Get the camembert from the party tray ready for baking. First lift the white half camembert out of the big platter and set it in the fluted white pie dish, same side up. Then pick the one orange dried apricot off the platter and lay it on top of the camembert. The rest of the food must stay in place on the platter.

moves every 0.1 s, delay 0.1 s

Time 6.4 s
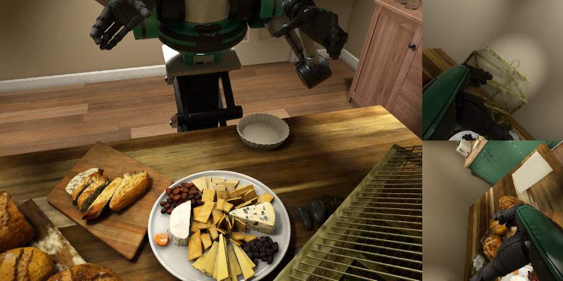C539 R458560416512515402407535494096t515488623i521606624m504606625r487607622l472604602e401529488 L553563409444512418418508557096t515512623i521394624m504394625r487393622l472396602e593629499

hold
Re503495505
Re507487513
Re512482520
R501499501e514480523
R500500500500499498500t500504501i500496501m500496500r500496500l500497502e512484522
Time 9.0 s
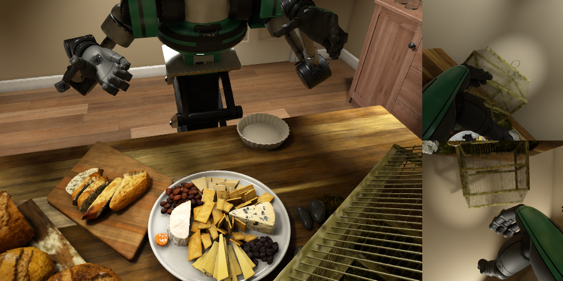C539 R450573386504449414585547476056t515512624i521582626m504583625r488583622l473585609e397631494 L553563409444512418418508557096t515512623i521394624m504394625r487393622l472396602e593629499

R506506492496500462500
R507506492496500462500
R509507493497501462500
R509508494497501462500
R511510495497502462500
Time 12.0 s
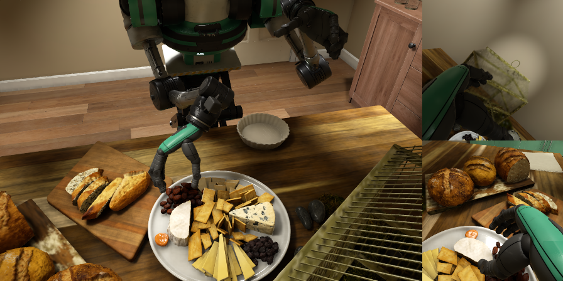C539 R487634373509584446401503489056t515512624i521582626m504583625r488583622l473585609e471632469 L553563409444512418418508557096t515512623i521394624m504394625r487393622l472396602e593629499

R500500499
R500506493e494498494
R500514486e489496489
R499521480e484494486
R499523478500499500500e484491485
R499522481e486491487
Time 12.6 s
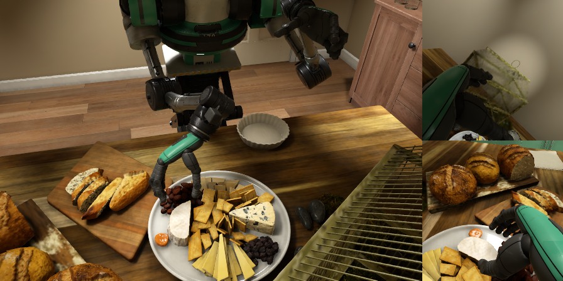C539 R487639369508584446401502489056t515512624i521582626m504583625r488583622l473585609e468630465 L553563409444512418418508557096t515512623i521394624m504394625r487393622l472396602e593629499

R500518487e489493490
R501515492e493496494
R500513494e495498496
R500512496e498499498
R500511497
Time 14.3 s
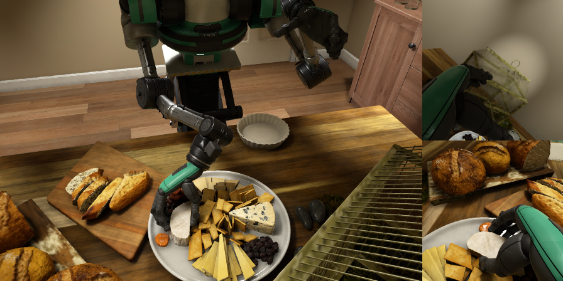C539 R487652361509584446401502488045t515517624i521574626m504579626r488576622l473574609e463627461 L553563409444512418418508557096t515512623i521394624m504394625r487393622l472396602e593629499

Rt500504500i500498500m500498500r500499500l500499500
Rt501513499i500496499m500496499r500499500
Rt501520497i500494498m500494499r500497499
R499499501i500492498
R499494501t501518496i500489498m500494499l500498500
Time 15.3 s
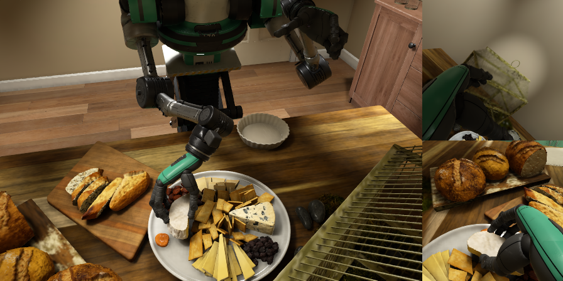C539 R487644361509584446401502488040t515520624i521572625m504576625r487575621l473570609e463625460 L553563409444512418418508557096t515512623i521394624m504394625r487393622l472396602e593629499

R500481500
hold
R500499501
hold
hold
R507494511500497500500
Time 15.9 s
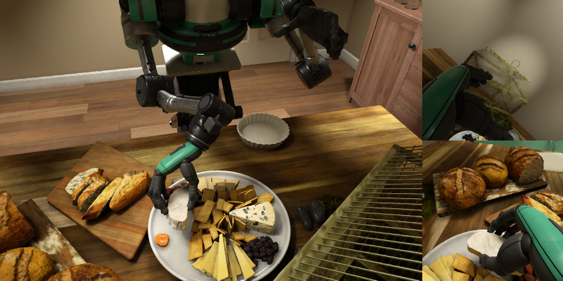C539 R487637361509584446401502488040t515520624i521572625m504576625r487575621l473570609e464623458 L553563409444512418418508557096t515512623i521394624m504394625r487393622l472396602e593629499

R515490523500493500500
R523489536500488500500
R526490542500485500500e492522518
R528493546500483500500e490522519
R529496546500482500500
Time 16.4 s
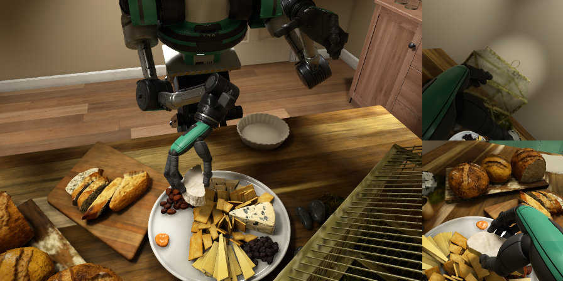C539 R497633376518584448404502471040t515520624i521572625m504576625r487575621l473570609e462630464 L553563409444512418418508557096t515512623i521394624m504394625r487393622l472396602e593629499

R530499547501481500500
R531499547501480500500
R531500547500480500500
R531500546500481500500e494513516
R530500546500481500500
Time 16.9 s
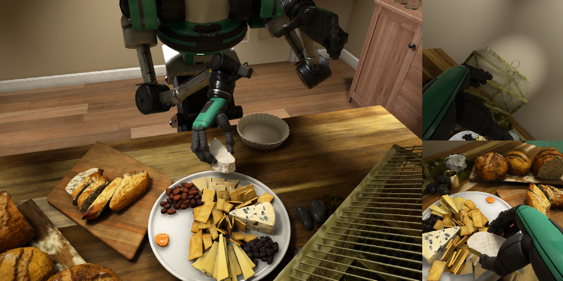C539 R513633400534584457419502441040t515520624i521572625m504576625r487575621l473570609e459640474 L553563409444512418418508557096t515512623i521394624m504394625r487393622l472396602e593629499

R530500546501481500500
R530500546501481500500
R531499546500481500500
R531499546500481500500e500505510
R531500546500481500500
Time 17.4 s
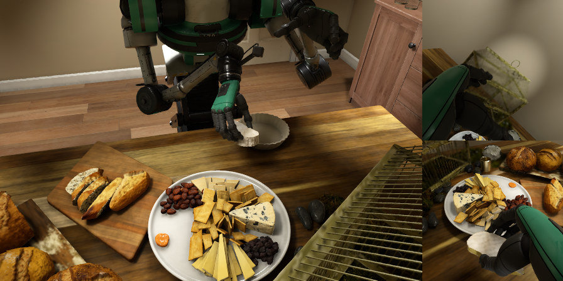C539 R529633423546584470443502418040t515520624i521572625m504576625r487575621l473570609e458645481 L553563409444512418418508557096t515512623i521394624m504394625r487393622l472396602e593629499

R530502545500481500500
R530505545500482500500
R530510544501484500500
R528515541501486500500e501505511
R522518534501490500500e499504509
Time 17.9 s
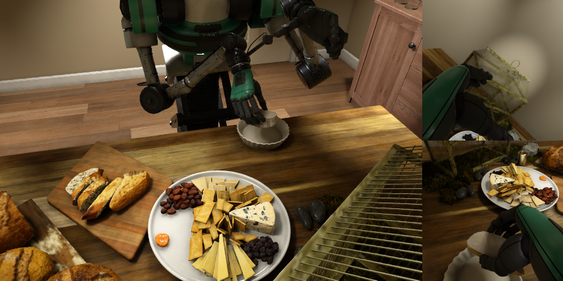C539 R544636447552584485470502405040t515520624i521572625m504576625r487575621l473570609e460647487 L553563409444512418418508557096t515512623i521394624m504394625r487393622l472396602e593629499

R516516525500494500500
R509509513500497499500
R503503505t499516497i499490498
hold
hold
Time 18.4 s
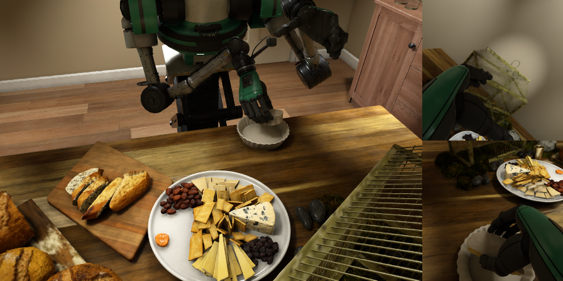C539 R550641456554584490478502403040t515520624i521572625m504576625r487575621l473570609e459648490 L553563409444512418418508557096t515512623i521394624m504394625r487393622l472396602e593629499

hold
hold
R500509500
R500518500
R500524500
R500523499
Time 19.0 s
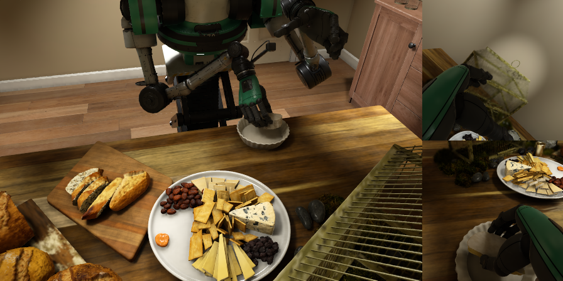C539 R550646456554584490478503403040t514519624i521572625m504576625r487575621l473570609e457649491 L553563409444512418418508557096t515512623i521394624m504394625r487393622l472396602e593629499

R500519500
R500513500
R500510500
R500508500t501517497e496500498
R500505501
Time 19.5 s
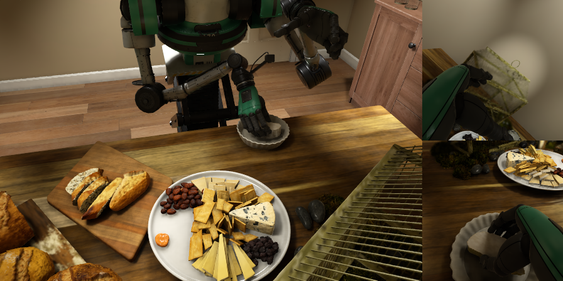C539 R551654455554584490478503403040t514519624i521572625m504576625r487575621l473570609e453650494 L553563409444512418418508557096t515512623i521394624m504394625r487393622l472396602e593629499

hold
R499500500
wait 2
Rt501508498i500495499m500497499r500499500
Rt499500500i500499500m500499500r500500501
Rt500499500i500501500m500501500r500501500l500501500
Rt500499500i500502500m500502500r500502500l500502500
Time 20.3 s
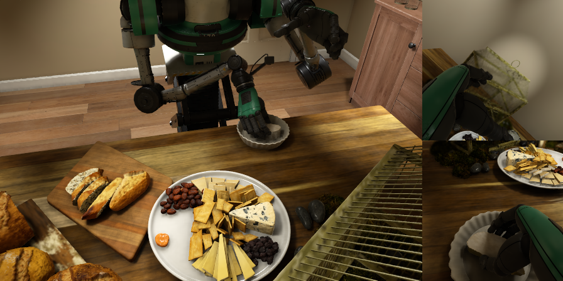C539 R550655455554584490478503403041t514518624i521572625m504576625r487575622l473570609e453650493 L553563409444512418418508557096t515512623i521394624m504394625r487393622l472396602e593629499

Rt500499500i500503500m500503500r500503499l500503500
Rt500498500i500503500m500503500r500503500l500504500
Rt500496500i500505500m500504500r500504500l500508500
Rt501497500m500502500l500507500
Rt501499500m501500500l500506500
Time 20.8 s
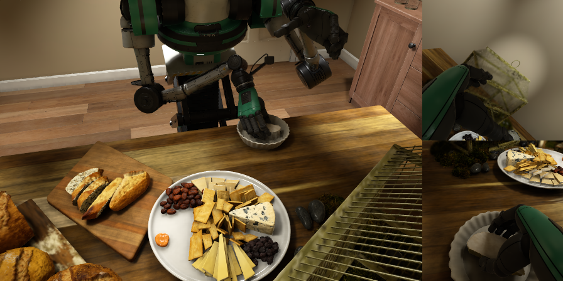C539 R550655455554584490478503403049t514515624i521577626m504580625r487579621l473576609e453650493 L553563409444512418418508557096t515512623i521394624m504394625r487393622l472396602e593629499

Rm500499500l500503500
R499494500l500502500
R498483501
R496471499
R495462496
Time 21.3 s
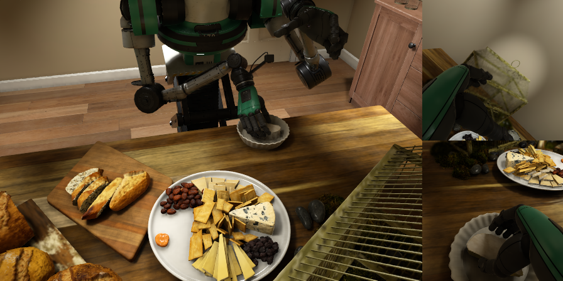C539 R550652455554584490478503403051t515514624i521579626m504580625r487580621l473582609e453650493 L553563409444512418418508557096t515512623i521394624m504394625r487393622l472396602e593629499

R493459491e515493486
R493460487e515491483
R495470487
R498484493
hold
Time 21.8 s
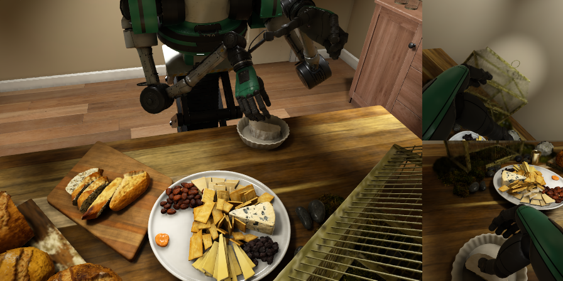C539 R547634451554584490478503403051t515514624i521579626m504580625r487580621l473582609e460647487 L553563409444512418418508557096t515512623i521394624m504394625r487393622l472396602e593629499

hold
hold
Rt500497501i500504501m500495498r500499500
Rt500489501i498513501m500482489r500487496l501493500
Rt500481500i496519500m501469471r501469480l504472492
Rt500479498i495518498m502470458r503462456l506458472
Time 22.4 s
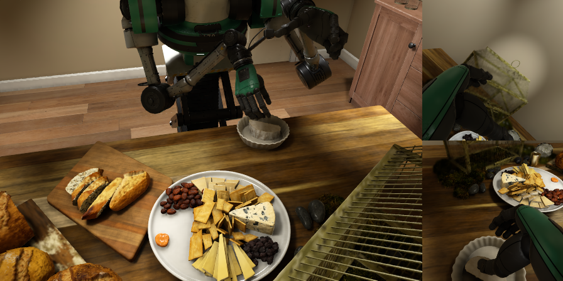C539 R547633450554584490478503403054t515510625i520585627m504573622r487577621l473581609e461647487 L553563409444512418418508557096t515512623i521394624m504394625r487393622l472396602e593629499

Rt500484497i496514497m501484465r503475452l504467458
Rt500492498m501495479r502491471l502485462
Rm501499491l500499478
Rr500500498l501500494
R498500498t500508502i500497501r500501496l501501497
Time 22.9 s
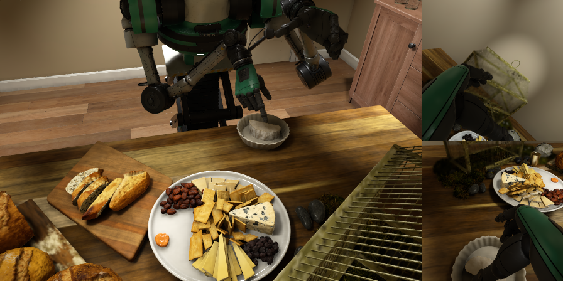C539 R547633450554584490478503403072t515488623i515606624m506544576r490539571l478538563e461647487 L553563409444512418418508557096t515512623i521394624m504394625r487393622l472396602e593629499

R492499489500498502500t500514502i500492502
R483498478500496503500t500515500i500489502
R474497464499493504500t500511496i500487499l500500499
R466498455499492505500t500509490i500489494e461488470
R462498449499491505500t501511484i500489489e453481463
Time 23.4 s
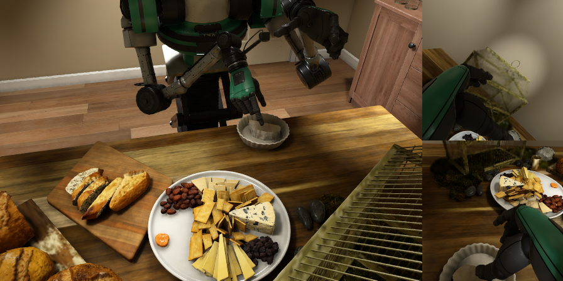C539 R541633442551586492483502402049t515504624i515593626m506543574r490540567l479539560e456646484 L553563409444512418418508557096t515512623i521394624m504394625r487393622l472396602e593629499

R460498446499491505500t501509486i501489484e455481470
R460500445499490506500t500503500i500495496m500500499r500500499
R460501445499490506500t499500500i499501499m500501500
R460502446499490506500t499500499i499501499m499500500
R460504446499491506500t500505496i501495496m500500499r500500499l500500499
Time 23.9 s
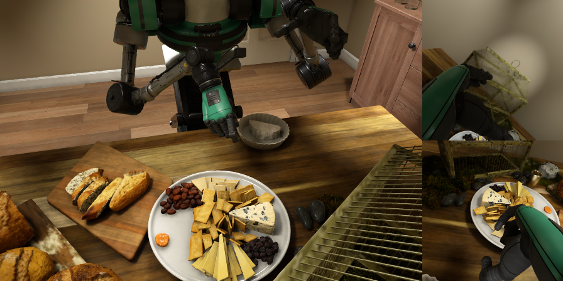C539 R521633416543590499499499400033t516514612i515580614m506544574r490540566l479539560e435638471 L553563409444512418418508557096t515512623i521394624m504394625r487393622l472396602e593629499

R460506446498491506500t500508497i501490496m500500497r500500497l500500497
R460508447498491506500t500499499i500500498m500500501r499500500l500500501
R461509447499490506500t500500499i500500499m500500501l500500501
R461510447499490506500t501498498i500502498m500500502r500500502
R461512447498491506500t500498499i500501498
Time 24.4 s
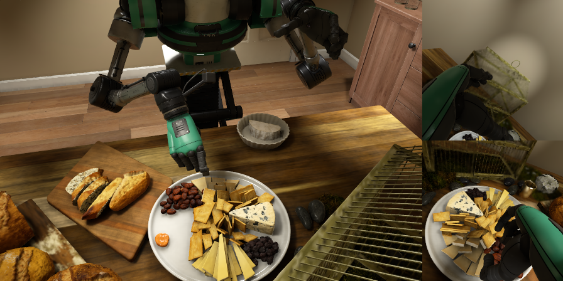C539 R500637389533594504517499401028t515518608i516576609m506544574r490540565l479539559e426629465 L553563409444512418418508557096t515512623i521394624m504394625r487393622l472396602e593629499

R462514448498491505500i500502499
R464515450499491505500
R467515454499492505500
R474513464498494505500
R482510475498496504500
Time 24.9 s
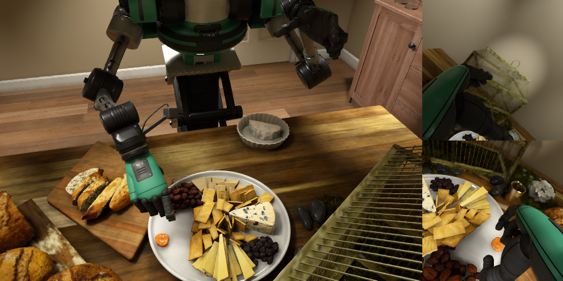C539 R480643363523597508532500405030t516516607i516578608m506544574r490540566l479539559e427619456 L553563409444512418418508557096t515512623i521394624m504394625r487393622l472396602e593629499

R491506487
R498502495500499501500
hold
hold
R500500501
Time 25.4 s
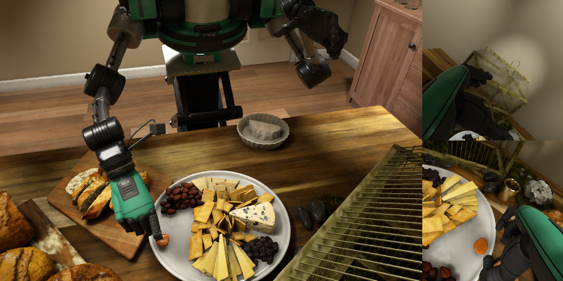C539 R475646356520598508536500407030t516516607i516578608m506544574r490540566l479539559e430614452 L553563409444512418418508557096t515512623i521394624m504394625r487393622l472396602e593629499

R501505500
R504513499
R507520499500499500500
R508523498
R507522498
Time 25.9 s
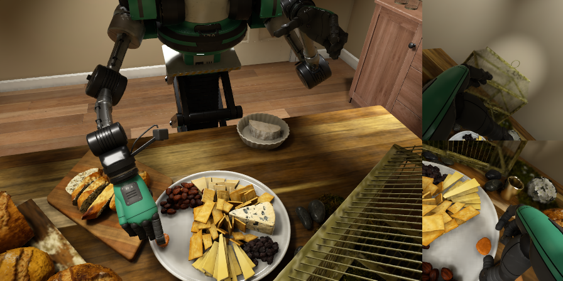C539 R476651355520598508537500407030t516516607i516578608m506544574r490540566l479539559e431616453 L553563409444512418418508557096t515512623i521394624m504394625r487393622l472396602e593629499

R504518499
R501514500
R501512500
R500510500
R500507500
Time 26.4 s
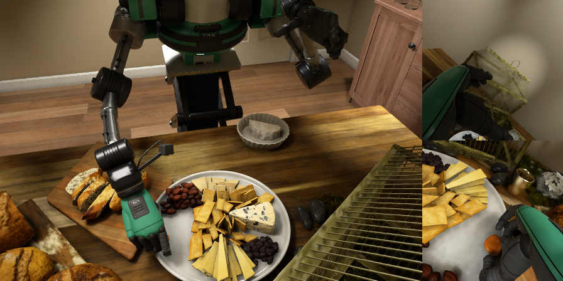C539 R478660355520598508537500407030t516516607i516578608m506544574r490540566l479539559e434617453 L553563409444512418418508557096t515512623i521394624m504394625r487393622l472396602e593629499

R500504500
hold
hold
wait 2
Rt501505499i501495500
hold
